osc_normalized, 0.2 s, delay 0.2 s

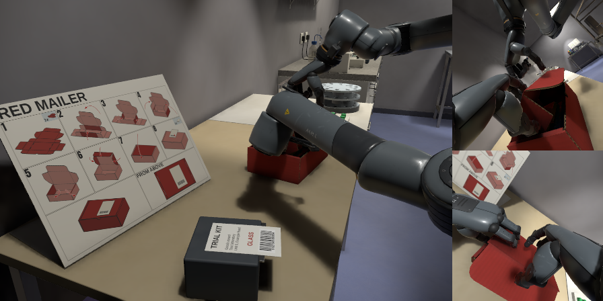R 507 42 170, -11 0 -99, 99 0 -11, 39, tips 17 8 124, 27 84 125, 6 44 75, -13 41 66. L 531 110 115, 25 -65 -72, -24 68 -69, 55, tips 17 -11 124, 27 -84 125, 6 -80 124, -13 -41 61. Base. Camera 185 910 404, 51 -78 -36, -84 -55 -1

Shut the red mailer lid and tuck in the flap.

[-0.011, 0.000, -0.005, 0.000, 0.000, 0.000, 0.18, 0.000, 0.000, 0.000, 0.000, 0.000, 0.000, 0.000, 0.000, 0.000, 0.000, 0.000, 0.000, 0.030, 0.080, 0.097, 0.000, 0.000, 0.000, -0.13, 0.000, 0.000, 0.000, 0.000, 0.000, 0.000, 0.000, 0.007, -0.001, 0.000, -0.004, 0.008, 0.000, 0.000, 0.000]
